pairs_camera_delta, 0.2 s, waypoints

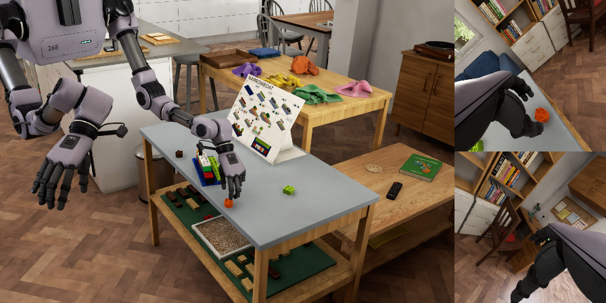R -354 100 945, -16 96 22, -17 19 -97, 96, tips 15 -12 123, 26 105 124, 5 106 125, -16 106 122, -40 102 103. L 4 140 1478, -1 89 46, -44 -42 79, 54, tips 15 -12 124, 24 -82 125, 5 -82 125, -11 -40 67, -27 -38 60. Base. Camera 869, 1 -89 -46

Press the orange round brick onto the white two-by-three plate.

R: position x=+0 y=+0 z=+0 thumb thumb_x=+0 thumb_y=+0 thumb_z=+0 index index_x=+0 index_y=+0 index_z=+0 ring ring_x=+0 ring_y=+0 ring_z=+0 | L: position x=+0 y=+11 z=+7 rotation rx=+0.0 ry=+0.1 rz=+0.1 grip=-5 thumb thumb_x=+0 thumb_y=-3 thumb_z=+0 index index_x=+0 index_y=+4 index_z=+0 middle middle_x=+0 middle_y=+4 middle_z=+0 ring ring_x=+0 ring_y=+0 ring_z=+0 little little_x=+0 little_y=+0 little_z=-1 | base forward=+0 left=+0 turn_left=+0.0
